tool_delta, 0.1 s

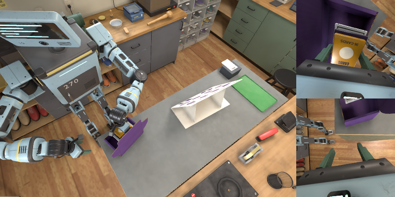R -363 970 282, 28 92 28, 73 -1 -68, 70. L -159 1012 402, 0 100 -1, -77 0 64, 79. Base. Camera 1114, 0 84 54, 100 -1 0

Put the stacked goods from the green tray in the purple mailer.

R500500500 L501496510500500501497 B500500500
